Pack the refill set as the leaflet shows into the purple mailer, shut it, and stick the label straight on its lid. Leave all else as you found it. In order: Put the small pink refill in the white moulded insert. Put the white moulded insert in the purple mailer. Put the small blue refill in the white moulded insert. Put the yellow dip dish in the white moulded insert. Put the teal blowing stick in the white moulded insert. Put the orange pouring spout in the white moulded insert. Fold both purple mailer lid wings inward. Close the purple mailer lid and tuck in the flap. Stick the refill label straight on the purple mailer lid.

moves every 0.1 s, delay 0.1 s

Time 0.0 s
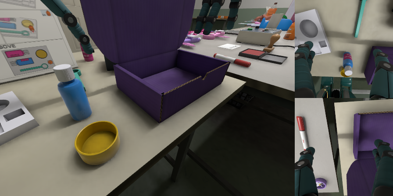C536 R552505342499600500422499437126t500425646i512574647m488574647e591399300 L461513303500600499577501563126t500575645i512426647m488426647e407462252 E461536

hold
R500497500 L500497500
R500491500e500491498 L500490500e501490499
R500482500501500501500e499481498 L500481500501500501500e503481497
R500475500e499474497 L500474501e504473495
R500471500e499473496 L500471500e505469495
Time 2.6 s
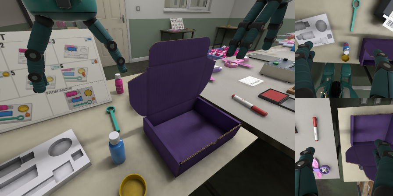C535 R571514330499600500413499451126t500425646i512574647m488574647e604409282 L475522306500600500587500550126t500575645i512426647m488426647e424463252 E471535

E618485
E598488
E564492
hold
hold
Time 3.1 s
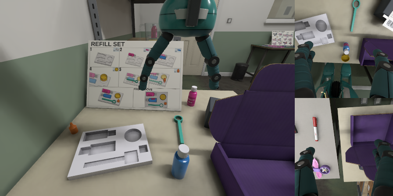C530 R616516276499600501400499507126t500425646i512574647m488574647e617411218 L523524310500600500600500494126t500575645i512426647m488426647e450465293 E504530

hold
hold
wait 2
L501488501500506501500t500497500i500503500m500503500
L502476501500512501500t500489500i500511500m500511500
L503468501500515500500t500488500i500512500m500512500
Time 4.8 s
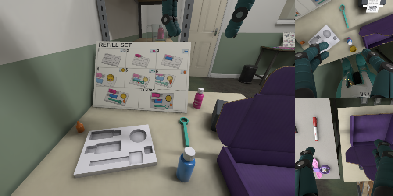C530 R617516274499600501400499510126t500425646i512574647m488574647e616411215 L527498311500600500586500449072t500549646i512460647m488460647e456451293 E506530

R499499500 Lt500491500i500504500m500504500
R491493503501501501500 Lt500490500
R476481509502502504500e499497494 Lt500495499i500507499m500507499
R458466513503502507500e499496489 Li500501500m500501500
R443452512503503509500e497493484 Lt500498500
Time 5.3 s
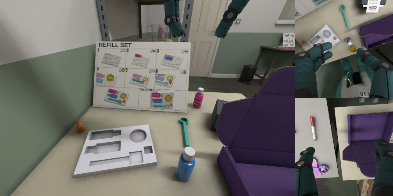C530 R614514274498600501401498511126t500425646i512574647m488574647e616410214 L527498311499600500586500449054t500537646i512466647m488466647e456451293 E506530

R431441504502502509500e496492481 Lt500498500
R426432493501501509500e496493477
R428431479501499508500e496494474
R435437466500498506500e498497475
R445444459499497503500e499498475
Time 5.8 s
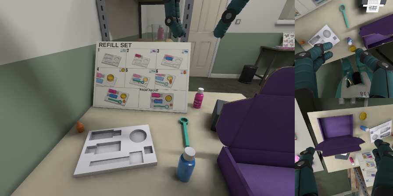C530 R581484276484598506402483513126t500425646i512574647m488574647e613405203 L527498311500600500586500449050t500534645i512467647m488467647e456451293 E506530

R459457458498497501500e499499481
R472471464498497499500e500501485
R484483476e500501490
R494493489
hold
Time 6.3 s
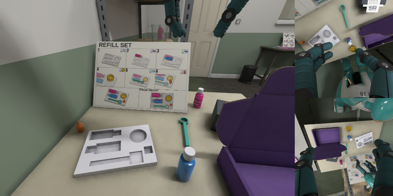C530 R557460255482598504402482509126t500425646i512574647m488574647e612405193 L527498311500600500586500449050t500534645i512467647m488467647e456451293 E506530

hold
hold
B500498496
B499494486
B498489473
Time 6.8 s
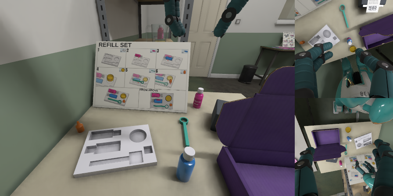C530 R557459254482598504402481509126t500425646i512574647m488574647e613405192 L527498311500600500586500449050t500534645i512467647m488467647e456451293 E506530

B498484460
B497479449
B496475440
B495473433
B495471428
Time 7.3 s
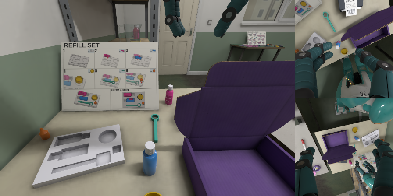C530 R557459254481598504402481509126t500425646i512574647m488574647e613405192 L527498311500600500586500449050t500534645i512467647m488467647e456451293 E506530

B494470425
B494469424
B494470426
B495472431
B496475437
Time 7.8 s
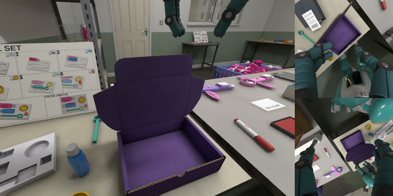C530 R557459254481598504402481509126t500425646i512574647m488574647e614405189 L527498311499600500586500449050t500534645i512467647m488467647e460451294 E506530

R498500500 B497478445
B497482456
B498487468
B499492480
hold
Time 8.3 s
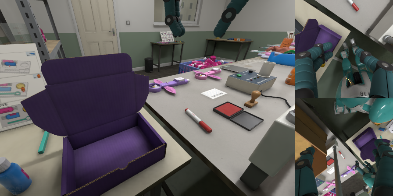C530 R557459254481598504402481509126t500425646i512574647m488574647e612405192 L527498311499600500586501449050t500534645i512467647m488467647e455451293 E506530

hold
hold
hold
hold
hold
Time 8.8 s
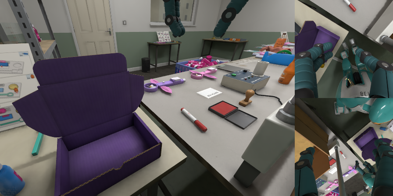C530 R556459254481598504402481509126t500425646i512574647m488574647e613405192 L527498311500600500586500449050t500534645i512467647m488467647e456451293 E506530

hold
hold
E510498
E534495
E568489
E598485
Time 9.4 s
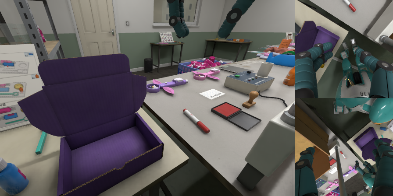C530 R557459253481598504402481511126t500425646i512574647m488574647e612405190 L529498310500600500585500447050t500534645i512467647m488467647e457451294 E507530

E615482
E614482
E594485
E560491
hold
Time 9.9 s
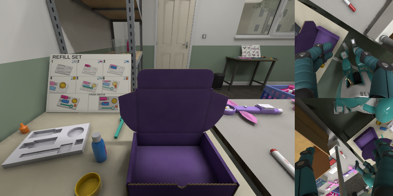C525 R562461221487598514424481562126t500425646i512574647m488574647e574407139 L570500285500600500543500410050t500534645i512467647m488467647e501453310 E540525

hold
hold
hold
hold
hold
L497498513501504501500
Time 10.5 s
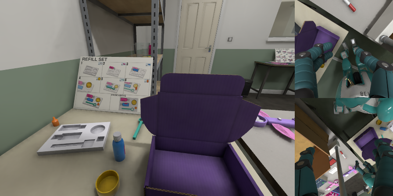C524 R561462215488598515431481570126t500425646i512574647m488574647e564407132 L575500278500600500533500406050t500534645i512467647m488467647e509453310 E546524

L494495528501508503500
L492495541501511505500
L492498547502514505500e488490509
L491501550503515505500e488489509
L490501551503514505500
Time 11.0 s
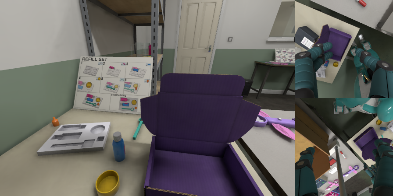C524 R561462215488598515431481570126t500425646i512574647m488574647e564407132 L571499296493600503514504401050t500534645i512467647m488467647e505451314 E546524

L488506550502514506500
L487509549502515506500
L485512548503515506500
L483514547503515506500
L482517545502515506500
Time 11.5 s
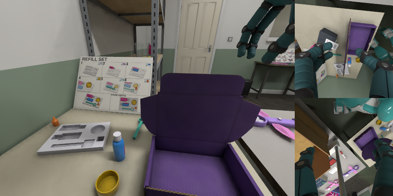C524 R561462215488598515431481570126t500425646i512574647m488574647e564407132 L563503323484598510487508401050t500534645i512467647m488467647e499452319 E546524

L481519544502515505500
L479521543503515505500
L478522541503515505500
L477524539503514506500
L477526538502514506500
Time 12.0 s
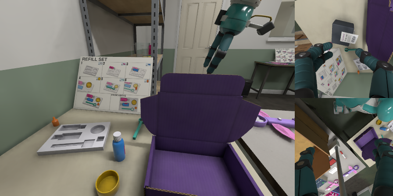C524 R561462215488598515431481570126t500425646i512574647m488574647e564407132 L552514346478596519459509409050t500534645i512467647m488467647e492457325 E546524

L477527537502515505500
L476528537503515505500
L476529535503515506500
L477531534502515506500
L477532533502514505500
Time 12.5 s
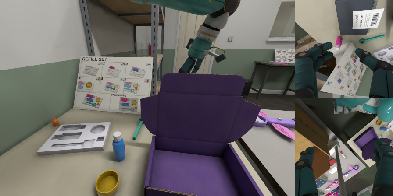C524 R561462215488598515431481570126t500425646i512574647m488574647e565407132 L539530366474592530435506425050t500534645i512467647m488467647e483463330 E546524

L477533531502514505500
L479533529503514505500
L483532525503513504500
L488527520502510504500
L493521515501507503500
